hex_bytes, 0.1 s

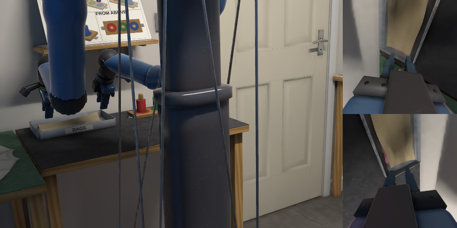R -294 370 1643, -26 83 49, -39 -56 73, 30. L -484 371 1541, -26 83 49, 39 56 -73, 30. Base. Camera 474, -1 25 97, 100 5 0

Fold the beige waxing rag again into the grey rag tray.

804737724855813808AD77FE8D77287B37F6805ADE800800800
